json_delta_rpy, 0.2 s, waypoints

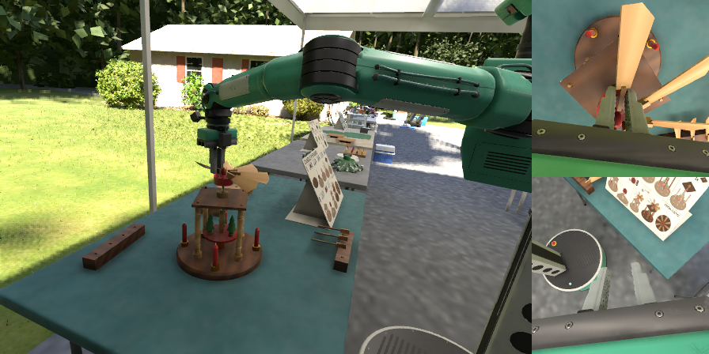R 363 -486 427, 20 59 -78, 95 -32 1, 28. L 719 443 274, 0 -1 -100, -14 -99 0, 13. Base. Camera 135 1022 515, 55 -78 -30, -80 -59 8

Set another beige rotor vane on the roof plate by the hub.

{"right": {"position": {"x": -0.2, "y": 0.0, "z": 0.1}}, "left": {"position": {"x": -0.7, "y": -1.6, "z": 20.1}, "rotation": {"roll": 0.0, "pitch": 0.0, "yaw": 0.2}, "grip": 0.11}}
